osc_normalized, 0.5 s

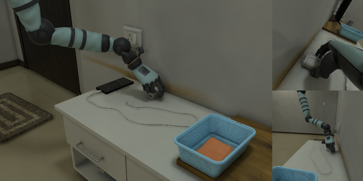R 438 -310 23, 29 1 -96, 3 -100 0, 53, tips 15 13 124, 24 81 126, 5 80 126, -11 40 66, -27 37 59. Base. Camera -379 -1063 568, 62 66 -44, 72 -69 -2

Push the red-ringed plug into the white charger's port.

[0.001, -0.001, 0.180, -0.001, -0.001, -0.007, -0.11, 0.000, 0.000, 0.000, 0.000, 0.000, 0.000, 0.000, 0.000, 0.000, 0.000, 0.000, 0.000, 0.001, 0.000, 0.006, 0.000, 0.000, 0.000]
